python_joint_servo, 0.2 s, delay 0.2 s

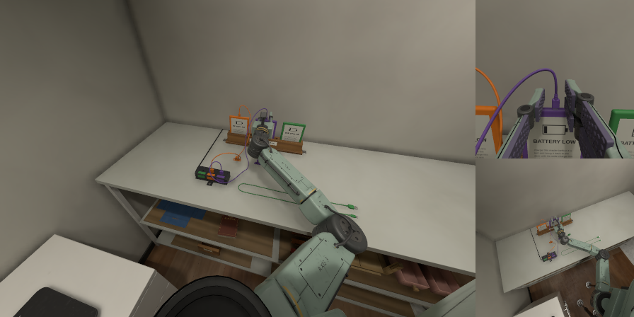R joints 81 72 -81 101 -8 -52 -106, 864 -404 186, 82 -57 1, -57 -82 2, 28. Torso joints 605. Base. Head -20 41. Camera 235 -29 543, 71 -26 -66, -34 -94 0
arm.servo_j([1.416, 1.252, -1.408, 1.766, -0.136, -0.912, -1.855])
arm.gripper.move(0.028)
torso.move(0.605)
base.move(0.000, 0.000, 0.000)
head.move(-0.348, 0.717)

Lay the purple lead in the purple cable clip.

arm.servo_j([1.452, 1.331, -1.381, 1.871, 0.095, -1.033, -1.923])
arm.gripper.move(0.022)
head.move(-0.346, 0.717)
